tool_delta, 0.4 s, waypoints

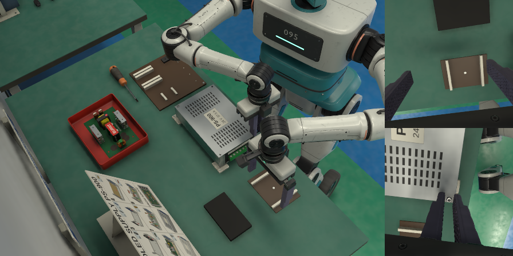R 115 1183 822, 0 100 0, 84 0 54, 15. L 123 1099 576, 0 100 0, -56 0 83, 128. Base. Camera 1267, -6 81 58, 100 8 0

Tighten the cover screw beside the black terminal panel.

R500500500500499389500 L500500500
